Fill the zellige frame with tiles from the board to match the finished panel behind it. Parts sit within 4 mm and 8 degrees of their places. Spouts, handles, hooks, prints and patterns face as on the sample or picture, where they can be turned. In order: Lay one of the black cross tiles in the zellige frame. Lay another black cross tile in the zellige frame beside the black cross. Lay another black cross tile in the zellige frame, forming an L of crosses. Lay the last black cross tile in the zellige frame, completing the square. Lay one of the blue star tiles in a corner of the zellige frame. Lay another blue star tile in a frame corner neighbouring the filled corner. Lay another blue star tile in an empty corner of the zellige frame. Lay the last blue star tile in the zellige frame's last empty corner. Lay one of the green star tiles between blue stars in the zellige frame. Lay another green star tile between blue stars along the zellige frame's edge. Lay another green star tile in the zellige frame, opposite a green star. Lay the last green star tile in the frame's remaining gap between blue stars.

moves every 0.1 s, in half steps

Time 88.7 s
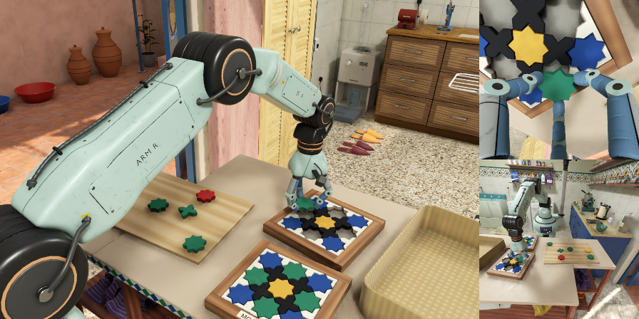C528 R541645461500600500406500534045t500469646i527515646m474515646e491543403

R504510500
hold
R500502500
hold
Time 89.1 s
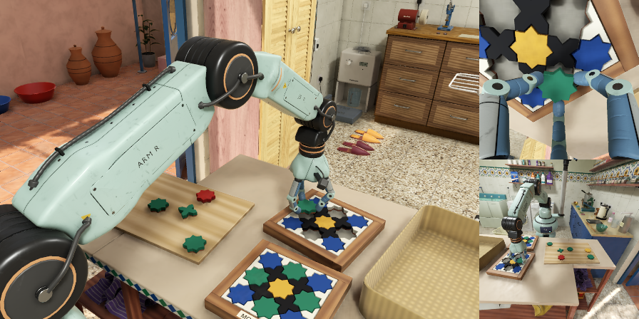C528 R541646461500600500406500534045t500469646i527515646m474515646e491544403

hold
hold
R498504500
R496510500
R498512498500498500500
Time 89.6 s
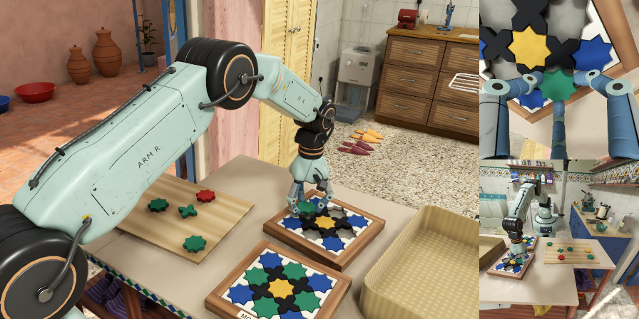C528 R541648461500600500406500533045t500469646i527515646m474515646e491544403

R500512498
R500508500
hold
Rm502496499
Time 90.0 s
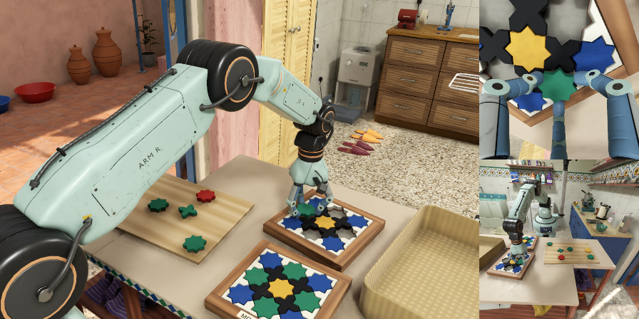C528 R541649461500600500406500533045t500469646i527515646m474515646e491545403

hold
Rt500503500i498498500m502497500
R500500500t500501500i500499500m501499500
Rt500499500i501501500m500501500
Rt500497500i503502500m498502500
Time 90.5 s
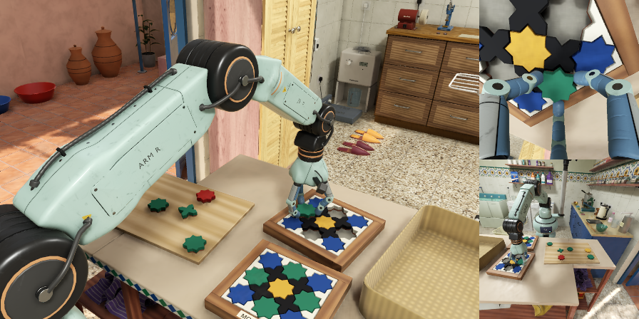C528 R541649461500600500406500533046t500468647i527515646m473515646e491545403

Rt500496500i504502500m496503500
hold
Rt500497500i503502500m497502500
Rm498501500
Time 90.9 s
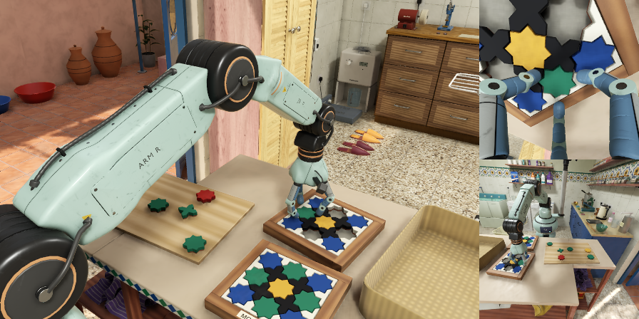C528 R541649461500600500406500533056t500463647i531517646m469518646e491545403

R500498500m498501500
R500484500
R496470498
R472468488500502500500
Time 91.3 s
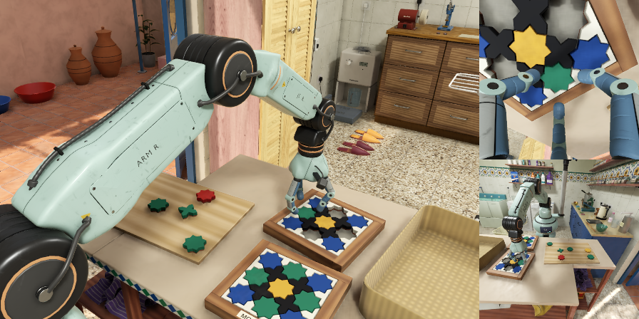C528 R540645460500600500406500533058t500463647i532518646m468518646e491543403

R446474478
R426482470
R414492464500502500500
R408498462
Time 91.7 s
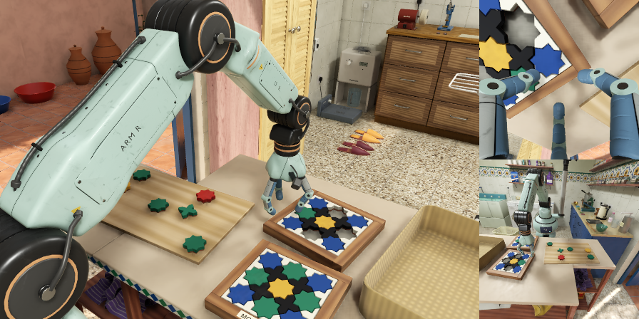C528 R524642453501600501406500534058t500463647i532518646m468518646e482529399

R408500462
R408500464
R408500462498502502500
R408500462
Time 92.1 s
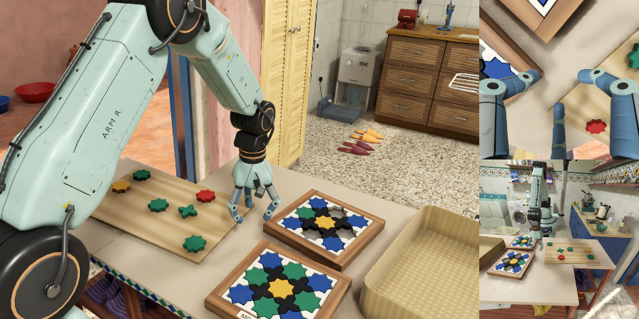C528 R504642445501600500406500535058t500463647i532518646m468518646e473518395

R408500464
R408500464500502500500
R410502462
R414508464500502502500
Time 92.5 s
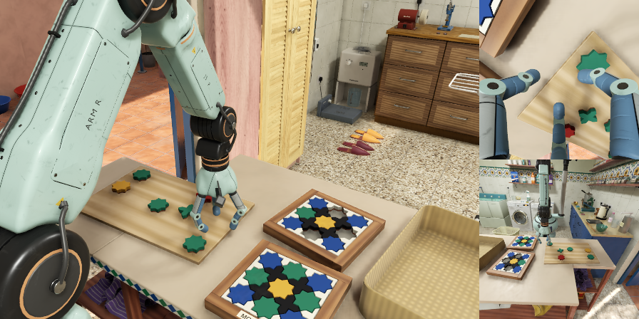C528 R486642437501600501407501536058t500463647i532518646m468518646e463510391

R424514470
R446522478498502502500
R470528488
R488524496
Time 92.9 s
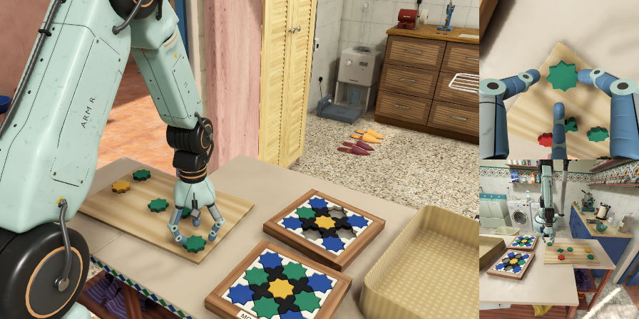C528 R474647432500600500407500537058t500463647i532518646m468518646e459509392

R498514498
hold
hold
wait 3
R496502500
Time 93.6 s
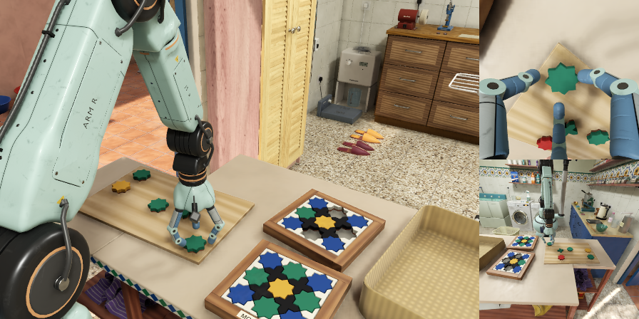C528 R474648432500600500407500537058t500463647i532518646m468518646e459510393

R494506498500502500500
R496514498
R498518500
R500518502
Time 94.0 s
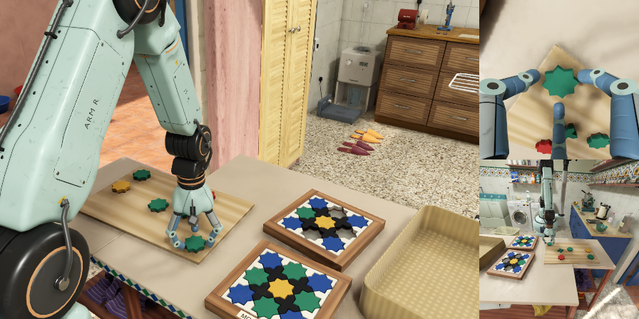C528 R473651432500600500407500538058t500463647i532518646m468518646e460512394

R500516500
hold
hold
R500500500
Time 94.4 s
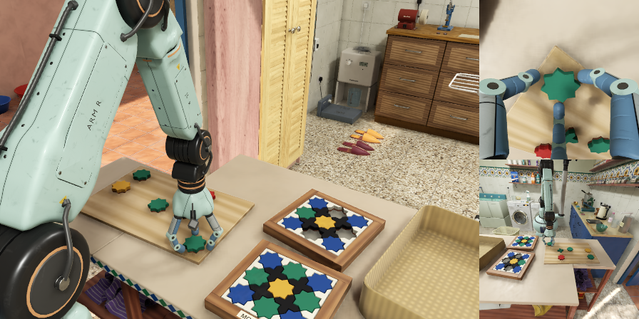C528 R473653432500600500407500538058t500463647i532518646m468518646e460513396

hold
Rt500506500i496498501m505498501
Rt500512500i490495501m510495501
Rt500512500i490495500m510494500
Rt500502499i498499499m502499499
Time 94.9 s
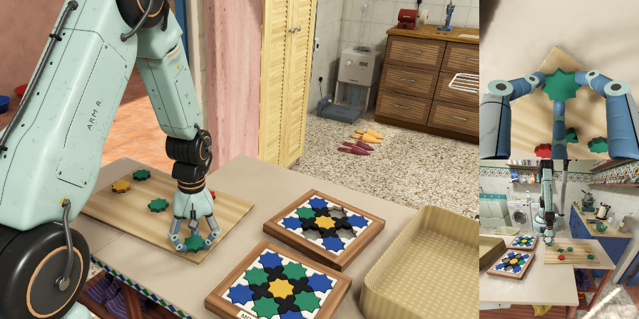C528 R473653432500600500407500538045t500471647i527516648m473515648e460513396

Rt500503498i495496497m505497497
Ri494496497
R500498500t500505499i493495498m506497498
R500482500i493496498
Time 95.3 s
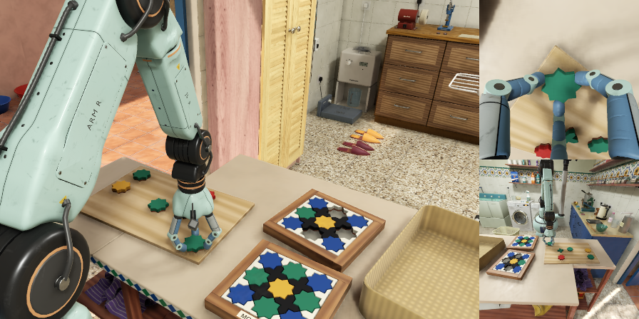C528 R473653432500600500407500538044t500470646i527516646m474515646e460513396

R504464500m505498499
R528452502500504500500
R556452506500508500500
R586468510500508500500
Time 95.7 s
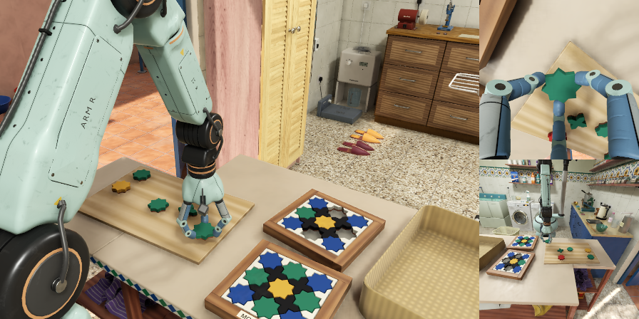C528 R479644432500600500409500541044t500471647i527516647m474515646e460509390

R604486512500508500500
R612496513500508500500
R612498511500510498500
R612500511500510498500
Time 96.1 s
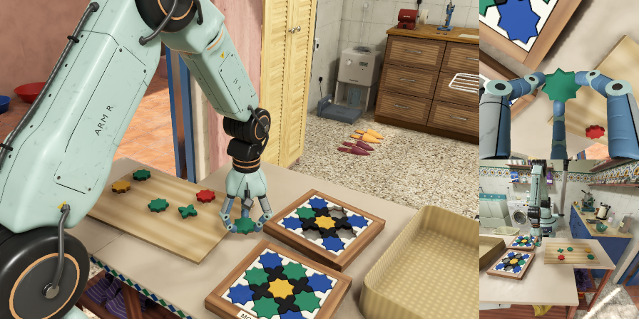C528 R505642436500600500412500547044t500471647i527516647m474515646e471513390

R612500513500508498500
R614500513500508500500
R610500513500508500500
R604504510500508498500i494495498m506499499
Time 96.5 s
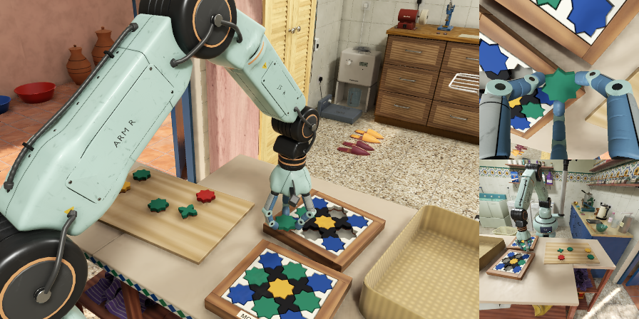C528 R529642438499600500415499553044t500471647i527516647m474515646e483522392

R594506510500508498500
R572512506502508498500
R546518504
R522518502500502498500
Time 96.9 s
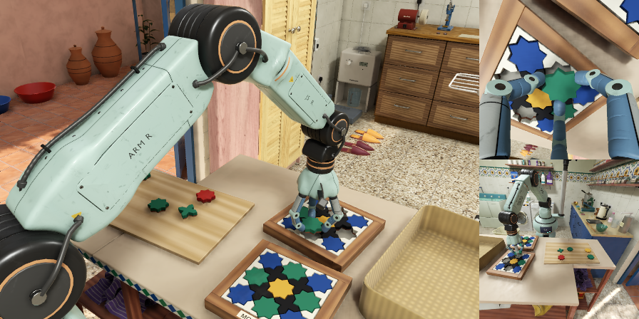C528 R543645440500600500417500556044t500471647i527515647m475515647e491531393

R506512502
hold
hold
R500500500
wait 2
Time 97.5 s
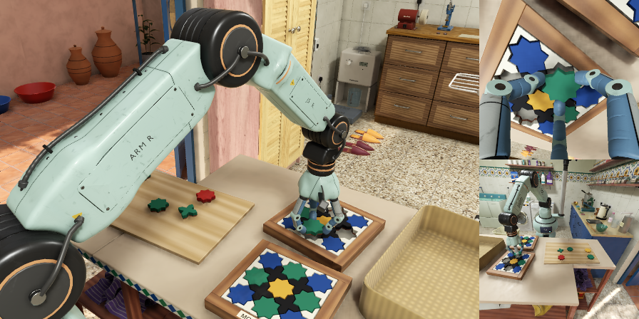C528 R543646440500600500417500556044t500471647i527515647m475515647e492532393

hold
R500504500500502500500
R500510502500506500500t500505498i493496498m504498499
R500514502
R500512500
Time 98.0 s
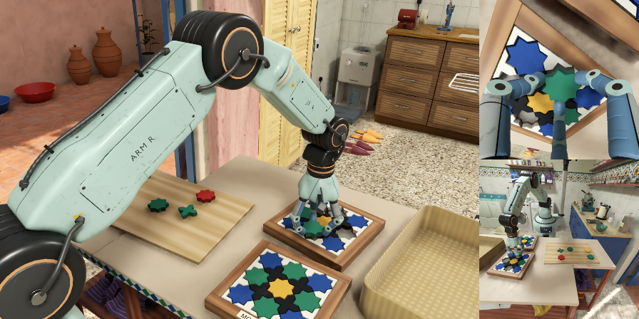C528 R543648440500600500419500558044t500471646i527515647m475515647e493533394

R500508500
hold
R500500500
hold
Rt500503499i495497499m503498499
Rt500501500i498499500m501499500
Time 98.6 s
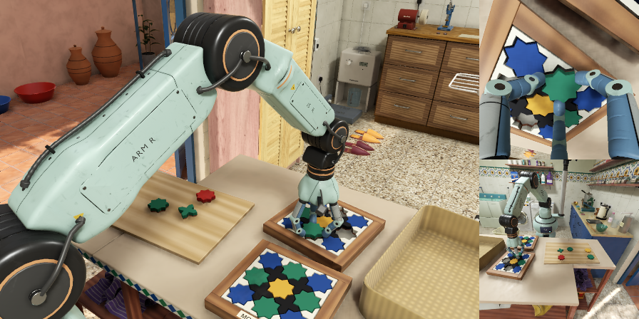C528 R543649440500600500419500559044t500471646i527516647m474515647e493534394

Rt500499500i501500500m499501500
Rt500497500i503502500m497502500
Rt500495500i505503500m496503500
Rt500492500i506504500m494504500
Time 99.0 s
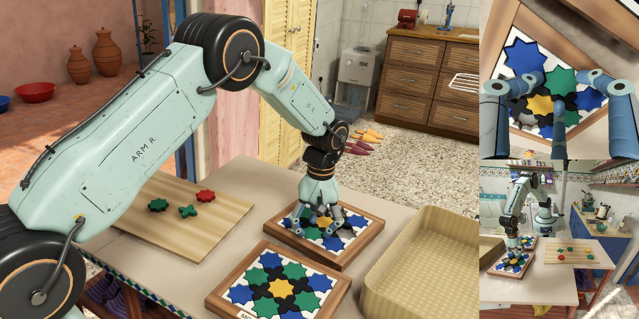C528 R543649440500600500419500559052t500467647i530518647m471517647e493534394

Rt500494500i506503500m496502500
Rt500497500
R500498500
R500484500
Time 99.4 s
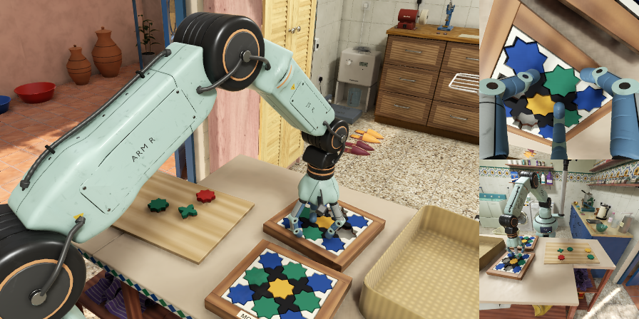C528 R543649440500600500419500559060t500462647i535520647m468519647e493534394

R494468502i499499500
R468466510500498500500i498499500
R438474520
R414486528500498500500i498499500
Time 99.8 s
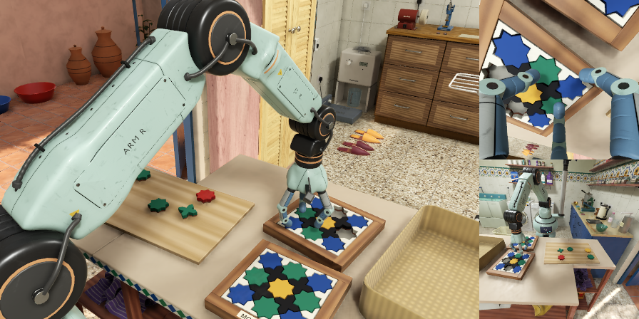C528 R534642443501600500418500558059t500462647i534519647m468519647e488528394

R402496534500496500500
R400500534
R398500534500496502500
R398500534
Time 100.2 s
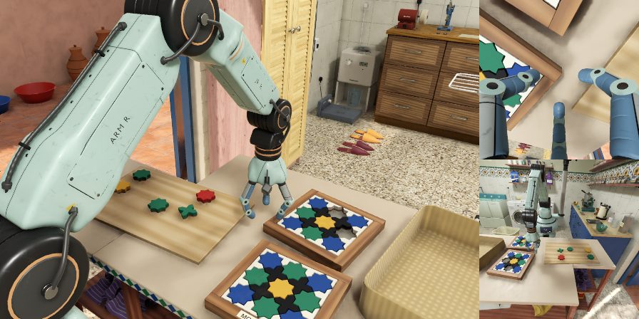C528 R512642450501600500417500555059t500463647i533519647m468519647e477522397

R398500534500498502500
R398500534500498500500
R398500534500496500500
R396500534
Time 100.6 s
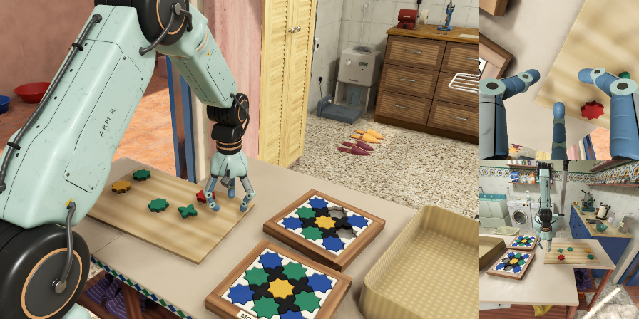C528 R490642457501600500416501554059t500463647i533519647m468519647e466519400

R396500532500498502500
R400500532500496502500
R400500534
R396500534500496502500
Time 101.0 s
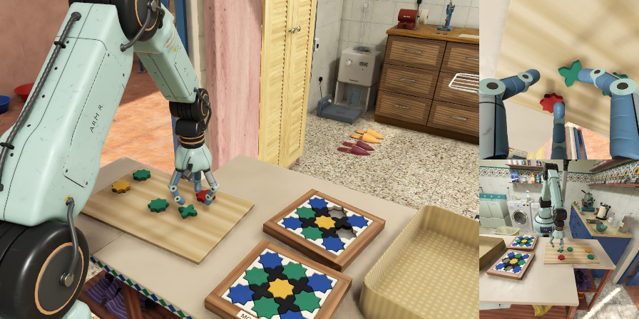C528 R471642463501600500415501552059t500463647i533519647m468519647e456519404

R398502532
R404506530
R416512528500498500500
R440520520500496500500
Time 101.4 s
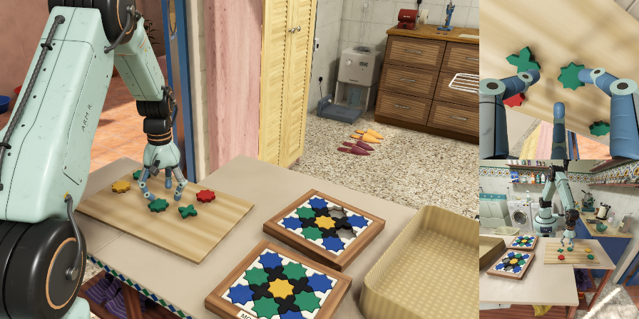C528 R449644470501600500414501550059t500463647i533519647m468519647e446521408

R462524514
R482522506
R496512502
R500506500
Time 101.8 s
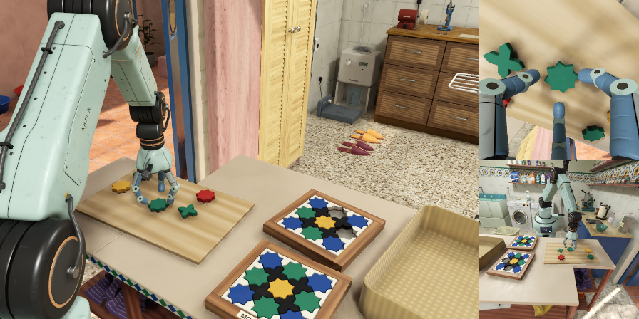C528 R445648471501600500413501550059t500463647i533519647m468519647e444524410

hold
hold
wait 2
R500504498
R498510496
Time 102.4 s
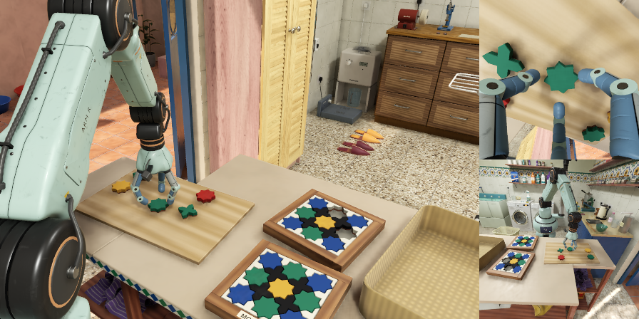C528 R445648471500600500413500550059t500463647i533519647m468519647e444524410

R498522496
R500528498
R500520500
hold
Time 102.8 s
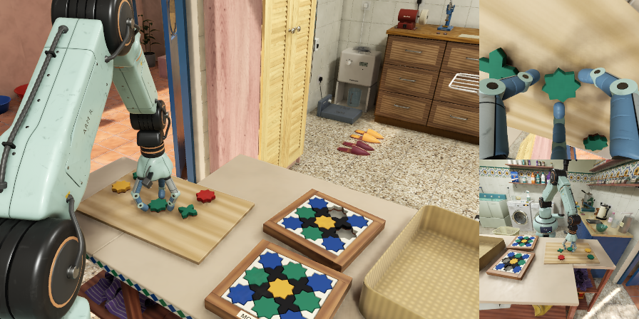C528 R445653471500600500413500550059t500463647i533519647m468519647e444527412

hold
R500500500
Rt500506500i494497500m506497500
Rt500512500i489494500m511494500
Rt500512500i489494500m511494500
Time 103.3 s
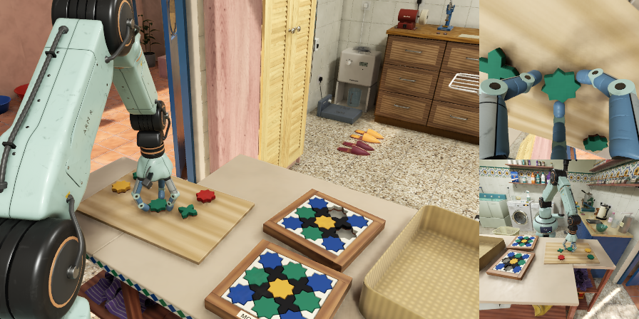C528 R445653471500600500413500550049t500468647i529516647m472516647e444527412

Rt500501500i498499499m503498499
Rt500502498i494497497m505497497
hold
R500498500i494497498
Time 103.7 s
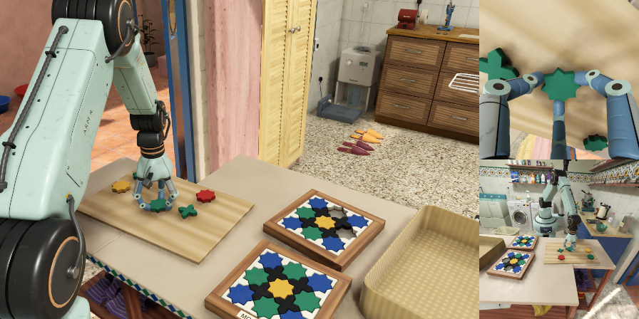C528 R445653471500600500413500550045t500469646i527515646m474514646e444527412

R500482500t500503499
R504464500
R528454498
R556454494500502502500i495497498m505499499
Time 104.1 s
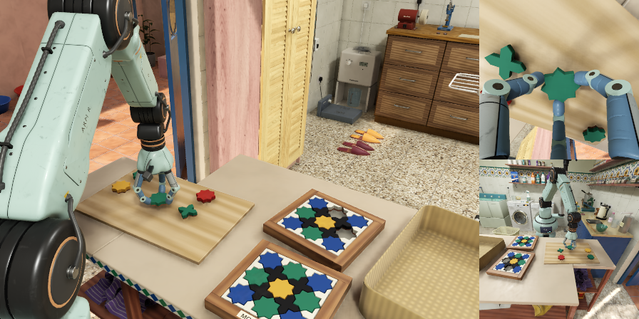C528 R446648471501600500413500550044t500469646i527515646m474514646e445523409

R584468492
R604484492500502500500
R612496491
R610500491500502500500
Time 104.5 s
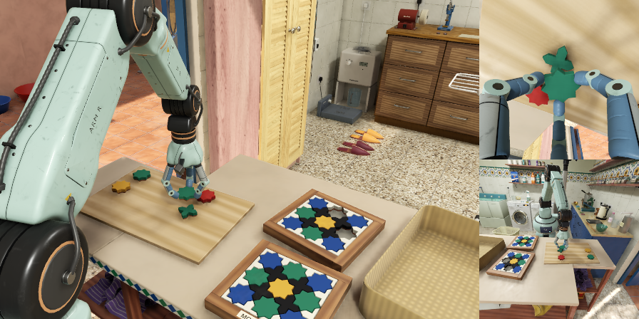C528 R468642469500600500414500551045t500470646i527515646m474515646e455522406

R612500491
R612500491500502498500
R612500491500504498500
R610500491
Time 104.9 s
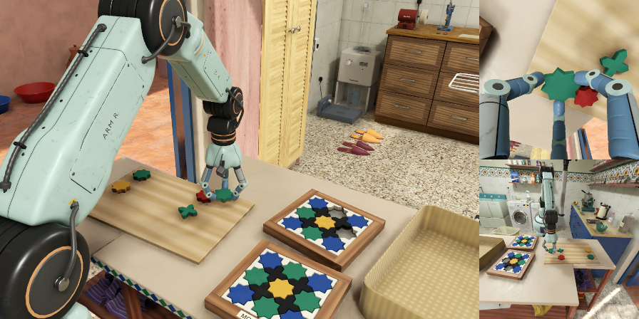C528 R489642467499600500415499552045t500470646i527515646m474515646e466525405

R610500491
R612500491500502498500
R612500491
R610500491500502500500
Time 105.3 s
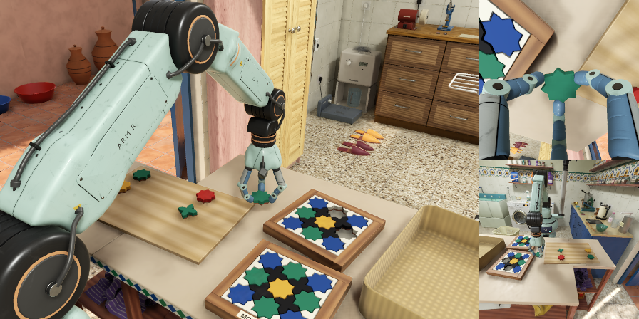C528 R516642465500600500416500554045t500470646i527515646m474515646e478532404

R610500491
R612500491500502498500
R612500491
R608502491502504498500
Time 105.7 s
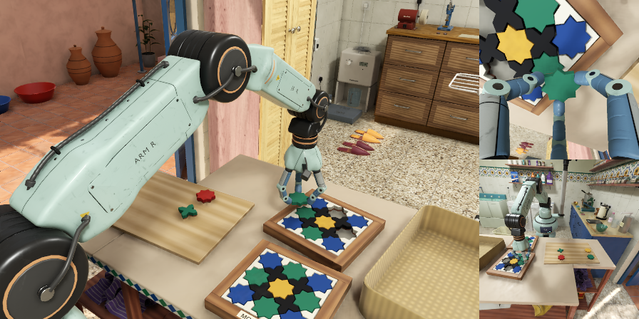C528 R540642463500600500416500555045t500470646i527515646m474515646e490543403

R602504490
R592506490
R568514492
R546520496
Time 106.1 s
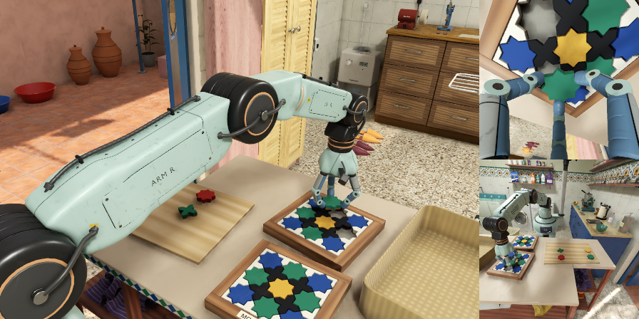C528 R560644462500600500417499556045t500470646i527515646m474515646e500560402

R522518500500502500500
R508512502
R500504502500500498500
hold
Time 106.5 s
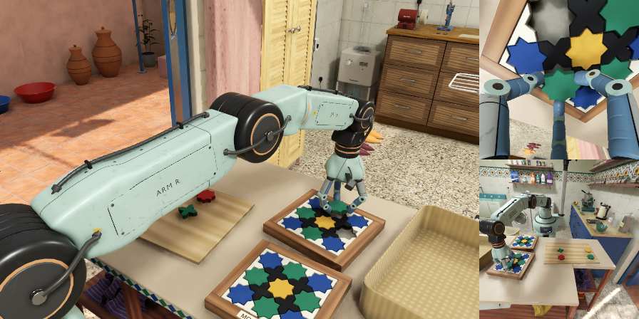C528 R563647462499600500418499557045t500470646i527515646m474515646e502566402

hold
hold
hold
R502504502500502500500
R502508502
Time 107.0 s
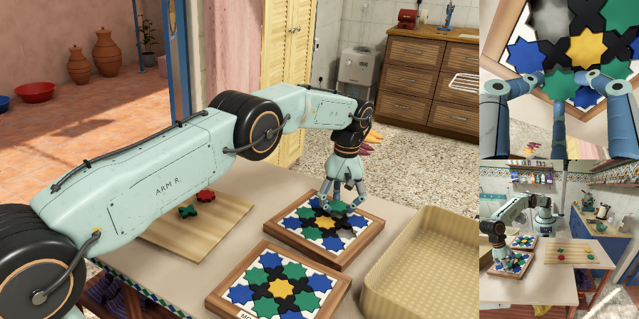C528 R563647462500600500418500557045t500470646i527515646m474515646e502566402

R502512502
R502512500
R500508500
hold
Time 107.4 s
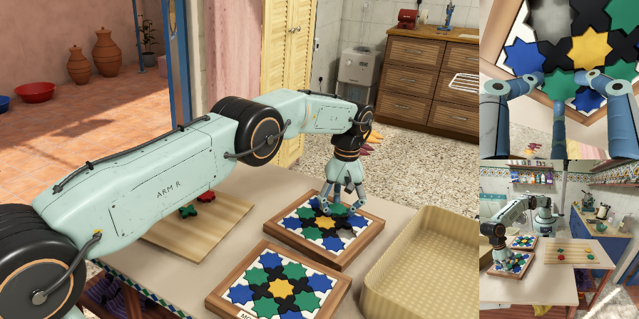C528 R563649462500600500418500557045t500470646i527515646m474515646e502569402

hold
Rt500502499i497498499m502499499
Rt500499500i499500500m501500500
Rt500498500i502501500m498501500
Rt500496500i504502500m496502500
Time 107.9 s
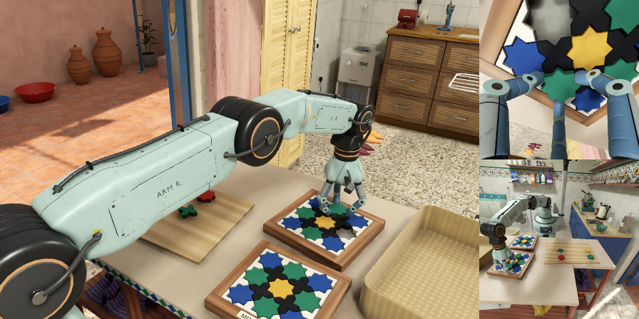C528 R563649462500600500418500557047t500468646i528516646m473515647e502569402

Rt500494500i505503500m494504500
hold
Ri502502500
hold
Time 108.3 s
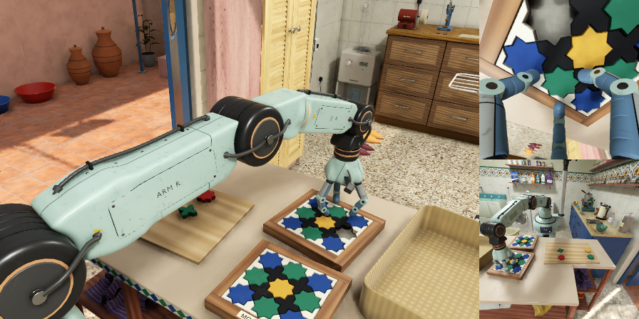C528 R563649462500600500418500557058t500463646i532518646m468519647e502569402

R500492500
R500476500
R484466506
R456468516
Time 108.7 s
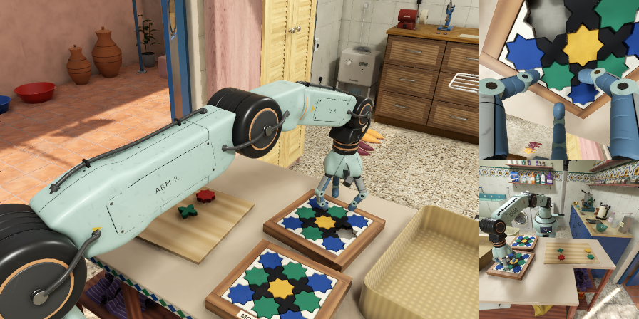C528 R560644463500600500418500557059t500462646i532519646m468519647e501565402

R426478526500498500500
R410490534
R402496536500498502500
R400498536500496502500
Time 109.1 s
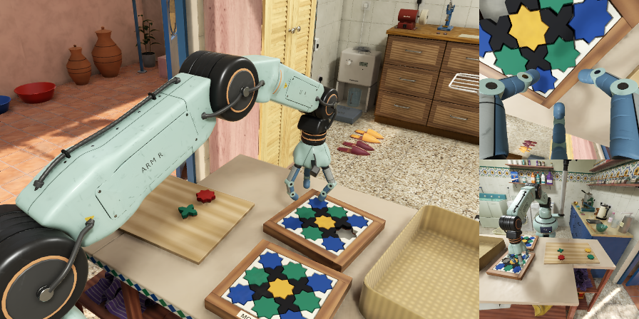C528 R541642470500600500417500556059t500462646i532519646m468519647e492550406

R400500536
R400500536500498500500
R400500536500498500500
R400500536
